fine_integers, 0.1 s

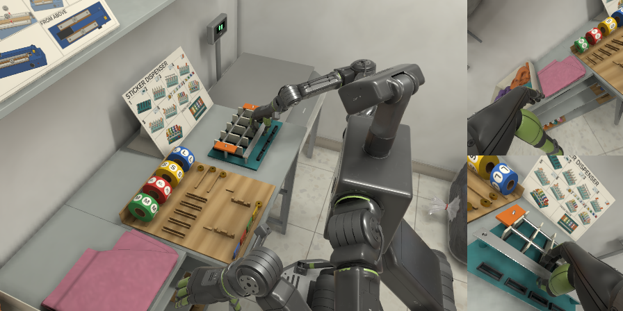R 407 -360 841, 0 -2 -100, 99 -11 1, 18, tips 15 30 125, 24 63 126, 6 64 125, -10 43 56, -22 41 51. L 310 439 1020, -1 0 -100, -100 0 1, 96, tips 15 12 123, 21 -106 124, 4 -106 125, -13 -107 122, -28 -104 102. Base. Camera 147 783 1792, 23 -70 -68, -95 -31 0
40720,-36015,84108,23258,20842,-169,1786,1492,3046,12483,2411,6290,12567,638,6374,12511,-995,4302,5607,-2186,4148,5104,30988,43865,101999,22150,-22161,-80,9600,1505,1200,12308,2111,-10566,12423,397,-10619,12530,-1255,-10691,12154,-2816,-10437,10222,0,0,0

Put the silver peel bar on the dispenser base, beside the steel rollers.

40769,-36022,83520,23289,20870,9,277,1710,4089,12152,2301,5613,12371,577,6045,12390,-1006,4327,5598,-2146,4149,5097,31006,43868,101991,22150,-22161,-86,9600,1503,1196,12309,2112,-10564,12424,397,-10618,12530,-1257,-10691,12154,-2816,-10437,10222,-21,7,0
